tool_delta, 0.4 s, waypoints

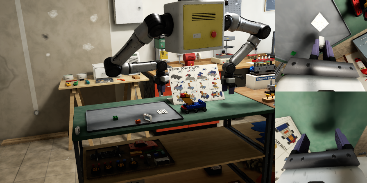R 634 514 1786, 0 100 0, 22 0 -97, 76. L 137 448 1663, 0 100 0, 75 0 -66, 15. Camera 1436, -1 26 97, 100 6 0

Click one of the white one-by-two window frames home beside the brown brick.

R500500500 L615585474500501546485
